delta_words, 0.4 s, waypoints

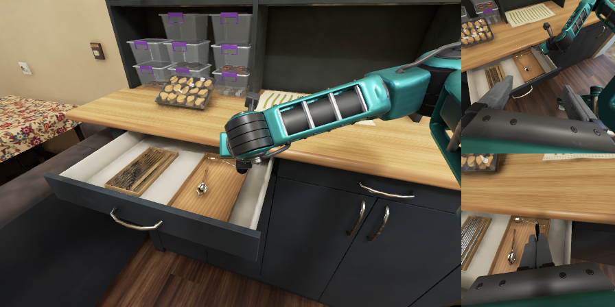R 26 289 430, 0 65 76, 100 0 0, 5. L -239 49 175, 57 63 53, 59 14 -79, 94. Camera 1243, 0 57 82, 100 0 0

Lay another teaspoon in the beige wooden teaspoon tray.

R left 45 down 76 away 29 tipnear 1 ccw 2 close 5 L right 0
